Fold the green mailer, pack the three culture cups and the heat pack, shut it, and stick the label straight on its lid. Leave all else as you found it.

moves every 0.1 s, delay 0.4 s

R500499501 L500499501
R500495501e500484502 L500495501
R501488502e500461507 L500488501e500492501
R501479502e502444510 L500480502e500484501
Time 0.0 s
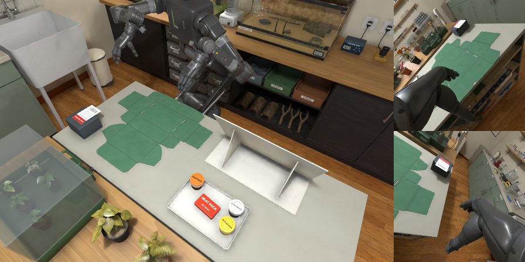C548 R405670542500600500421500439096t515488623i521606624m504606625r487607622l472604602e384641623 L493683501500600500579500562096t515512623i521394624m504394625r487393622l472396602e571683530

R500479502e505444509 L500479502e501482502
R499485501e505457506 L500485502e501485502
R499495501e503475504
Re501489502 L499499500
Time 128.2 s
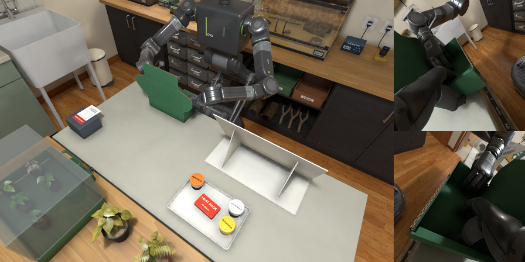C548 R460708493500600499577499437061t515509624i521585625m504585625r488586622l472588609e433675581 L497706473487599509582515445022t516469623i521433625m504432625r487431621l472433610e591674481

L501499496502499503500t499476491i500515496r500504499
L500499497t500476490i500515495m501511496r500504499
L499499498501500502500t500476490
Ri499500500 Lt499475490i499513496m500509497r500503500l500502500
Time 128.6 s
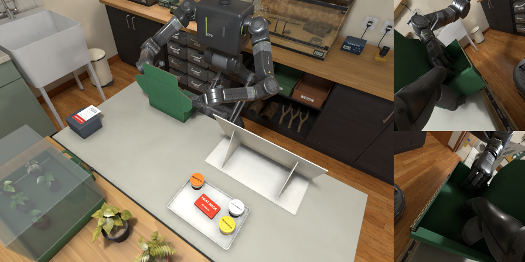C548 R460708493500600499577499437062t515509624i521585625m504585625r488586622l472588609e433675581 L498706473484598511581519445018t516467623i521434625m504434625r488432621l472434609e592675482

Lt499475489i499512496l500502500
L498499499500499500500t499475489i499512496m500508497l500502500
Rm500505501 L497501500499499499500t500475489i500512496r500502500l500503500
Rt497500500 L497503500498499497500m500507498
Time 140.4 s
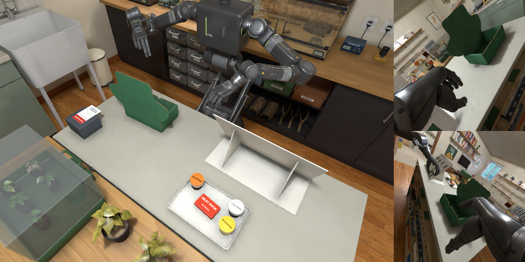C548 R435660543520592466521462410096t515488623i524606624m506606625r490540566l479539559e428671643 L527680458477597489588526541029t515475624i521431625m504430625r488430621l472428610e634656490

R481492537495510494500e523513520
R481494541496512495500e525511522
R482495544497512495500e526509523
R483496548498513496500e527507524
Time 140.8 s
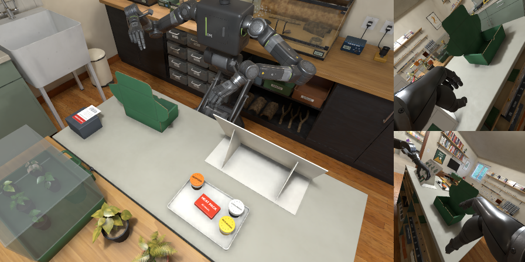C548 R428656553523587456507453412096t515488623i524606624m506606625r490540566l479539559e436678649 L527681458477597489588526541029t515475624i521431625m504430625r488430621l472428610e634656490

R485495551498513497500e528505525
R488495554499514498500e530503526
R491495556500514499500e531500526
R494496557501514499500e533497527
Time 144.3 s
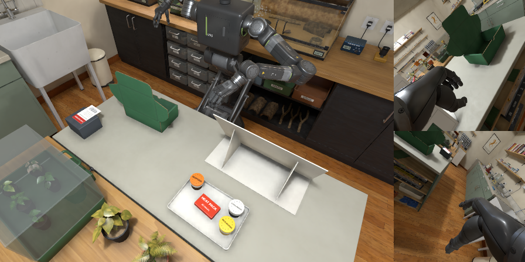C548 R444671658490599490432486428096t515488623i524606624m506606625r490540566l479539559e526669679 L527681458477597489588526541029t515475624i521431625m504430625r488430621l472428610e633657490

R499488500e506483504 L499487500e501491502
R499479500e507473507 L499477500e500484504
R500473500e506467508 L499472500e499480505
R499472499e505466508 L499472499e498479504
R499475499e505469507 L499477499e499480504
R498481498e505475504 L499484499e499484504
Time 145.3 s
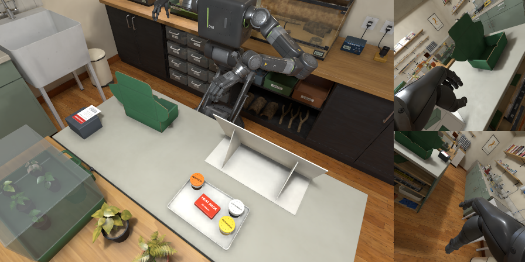C548 R444658659490599490432486428096t515488623i524606624m506606625r490540566l479539559e528651684 L527667458477597489588526541029t515475624i521431625m504430625r488430621l472428610e632646491

hold
hold
B501501502
B503504511
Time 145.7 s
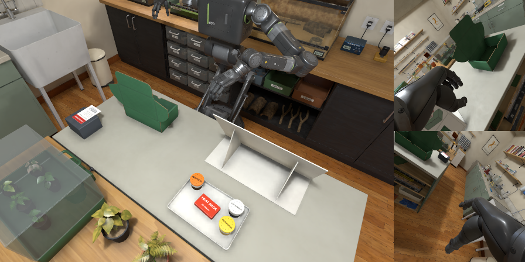C548 R444657658490599490432486428096t515488623i524606624m506606625r490540566l479539559e529650684 L527666458477597489588526541029t515475624i521431625m504430625r488430621l472428610e632646492

B507509524
R499499497501500500500 B511515537
B515521549
B518525559
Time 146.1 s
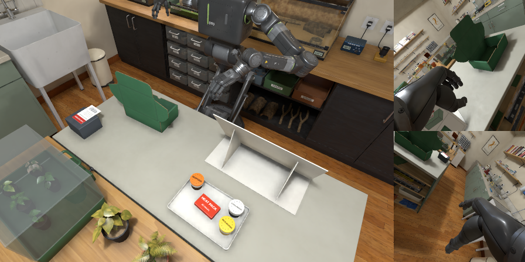C548 R443657657490599490433486427096t515488623i524606624m506606625r490540566l479539559e528650683 L528666458477597488587526542029t515475624i521431625m504430625r488430621l472428610e633646492

B520529569
B521532574
B522533578
B522533579
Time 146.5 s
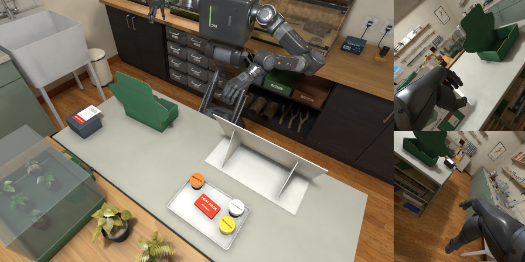C548 R438657634492599489443486419096t515488623i524606624m506606625r490540566l479539559e519650671 L549666447479597485581526553029t515475624i521431625m504430625r488430621l472428610e648646495

R500499500 B522533579
B521532575
B519529568
B517525561
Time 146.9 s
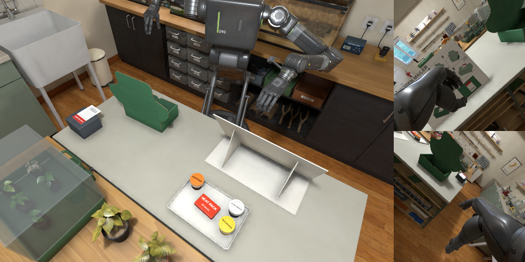C548 R438657595494599488463486408096t515488623i524606624m506606625r490540566l479539559e508650649 L587666437482597481567526569029t515475624i521431625m504430625r488430621l472428610e673646506

B515520550
B512516539
B508511526
B504505512
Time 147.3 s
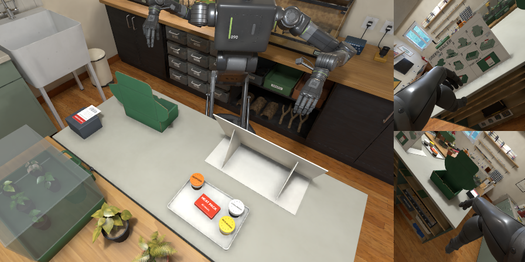C548 R445657560496599487482487403096t515488623i524606624m506606625r490540566l479539559e503650627 L623666435486597478552526581029t515475624i521431625m504430625r488430621l472428610e693646520

B504502508
L498499499 B508501515
B515502529
B522504542
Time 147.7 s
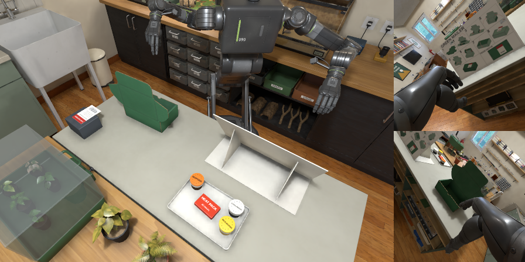C548 R450657546497599487490487401096t515488623i524606624m506606625r490540566l479539559e502650618 L638666437488597477545526585029t515475624i521431625m504430625r488430621l472428610e700646527

B529505554
B535507563
B538508571
B540509576
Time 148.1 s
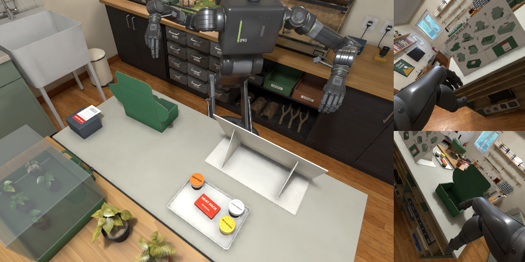C548 R451657532499599486497486401096t515488623i524606624m506606625r490540566l479539559e498650607 L646666437490597476539526589029t515475624i521431625m504430625r488430621l472428610e703646531

B541509579
B541509578
B540508577
B538508571
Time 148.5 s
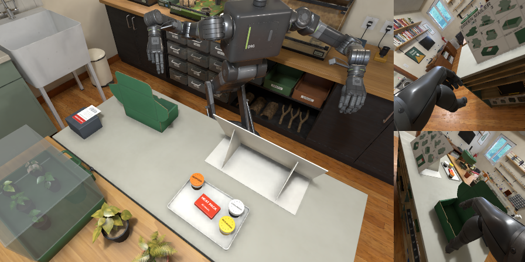C548 R462657493501599486517486402096t515488623i524606624m506606625r490540566l479539559e493650576 L672666438495597475520526595029t515475624i521431625m504430625r488430621l472428610e709646542

B535507565
B529506555
B522504543
B517503531
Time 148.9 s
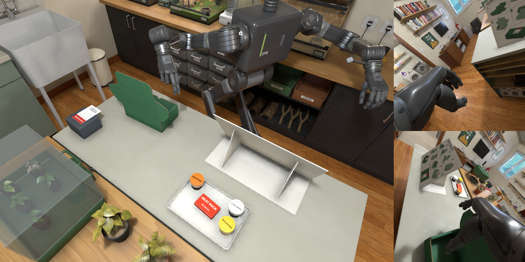C548 R482657454504599487538486409096t515488623i524606624m506606625r490540566l479539559e494650542 L699666447501597474499526597029t515475624i521431625m504430625r488430621l472428610e712646557

B510501518
hold
hold
hold
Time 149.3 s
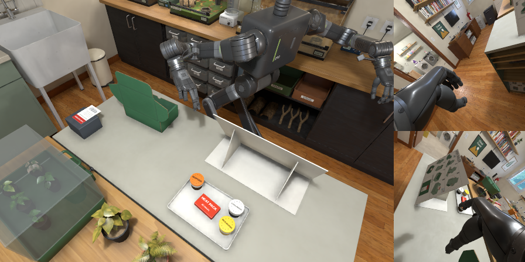C548 R499657433506599488550487414096t515488623i524606624m506606625r490540566l479539559e499650523 L715666455504597475486526596029t515475624i521431625m504430625r488430621l472428610e713646565

hold
hold
hold
hold
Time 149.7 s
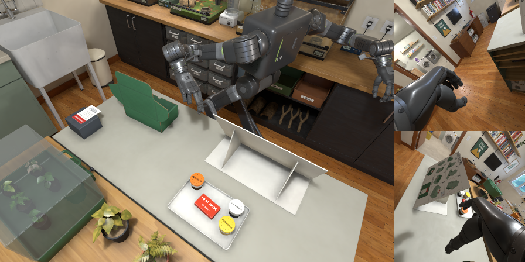C548 R500657432506599488551486415096t515488623i524606624m506606625r490540566l479539559e500650521 L716666456504597475485526595029t515475624i521431625m504430625r488430621l472428610e713646566

hold
hold
R500517499490499503500e527539499
R501534498481498506500t500502501i500498501m500498500e554571492
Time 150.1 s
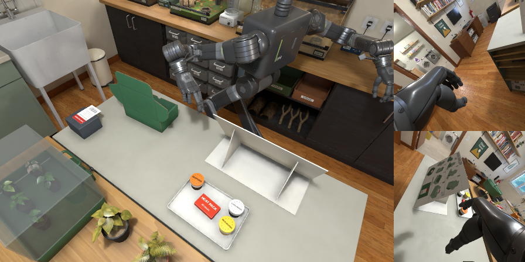C548 R500657432506599488551486415096t515488623i524606624m506606625r490540566l479539559e499650521 L716666455504597475485526596029t515475624i521431625m504430625r488430621l472428610e713646566

R502543492481498505500t500506502r500500499e559579479
R502538484489497504500t500503501r500500499e540557468
R501532471497495502500t500504501i500495501m500495500r501500500e513534464
R501525460501493502500t500505501i500497501m500498500r501500500e493517465
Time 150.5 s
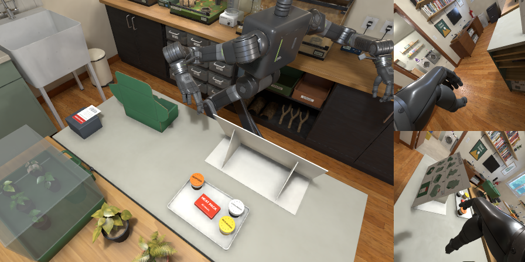C548 R500663431503597476552478418096t515488623i524605624m506606625r490540566l479539559e509663519 L716666456504597475485526596029t515475624i521431625m504430625r488430621l472428610e713646566

R501521451502493502500t500516503i499492502m500492501r500500498l500500498
R502517448502494503500t500503500i500497500m500497500r499500500l500500501
R503514447502495503500t500500499i500492499m500496500l500500501
R504511446502496503500m500496499l500500501
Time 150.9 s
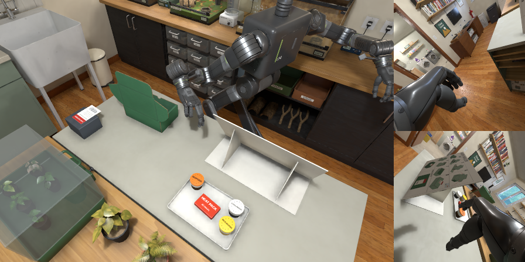C548 R500675424501594467557472423093t515493625i524601626m506602625r490540566l479539559e519678510 L716666456504597475485526595029t515475624i521431625m504430625r488430621l472428610e713646566

R505510446502498502500t500500499i500499499m500496500
R505509447502501502500t500503500i500499500m500495500
R505508447502503503500
R506507447502504503500t500506501i500495501m500496500r500500499l500500499e492499457
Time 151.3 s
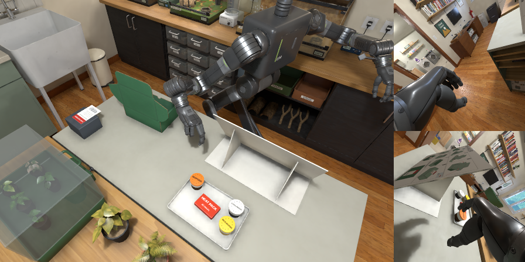C548 R501682401500595470565477427081t515498625i524592626m506596625r490540566l479539560e508680491 L716666456504597475485526596029t515475624i521431625m504430625r488430621l472428610e713646566

R507505446502505503500t500515500i500491500m500493499r500500497l500500497e494498455
R507503449502506502500t500499500i500501500m500499500r500500501l501500500
R505501466t500504500i500499500m500498500r500501500l501500500
Rt500493499i500505499m500504500r500500502l500500502
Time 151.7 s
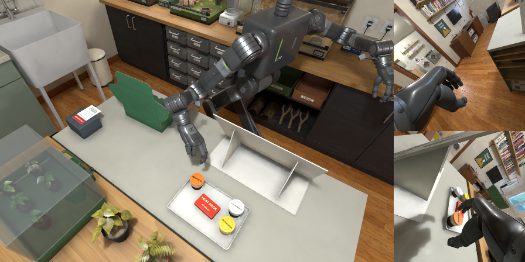C548 R503686381497596474564482425074t515502625i524591626m506591625r490540566l479539559e503679475 L716666455504597475485526596029t515475624i521431625m504430625r488430621l472428610e713646566

R501499498499501500500t500496499m500503500l500500501
hold
hold
R501509499
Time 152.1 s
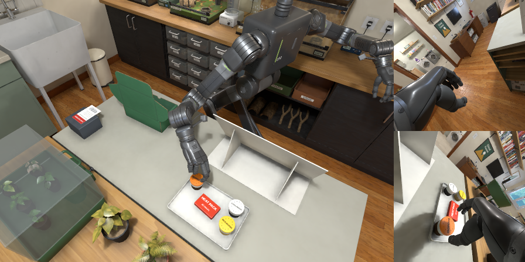C548 R504687367494597476560485422067t515507625i524588626m506589625r490540565l479539559e502678463 L716666455504597475485526596029t515475624i521431625m504430625r488430621l472428610e713646566

R501519497
R501527497
R501527498
R501527499
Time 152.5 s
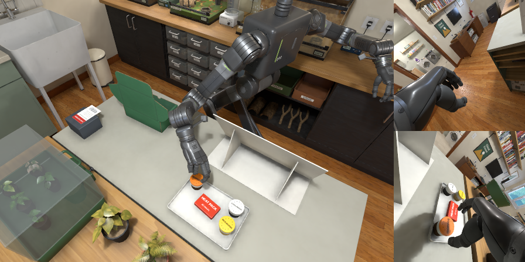C548 R504688367493597475560484422074t515502624i524591625m506591625r490540566l479539560e502679463 L716666456504597475485526596029t515475624i521431625m504430625r488430621l472428610e713646566

R501523500
R501515500
hold
hold
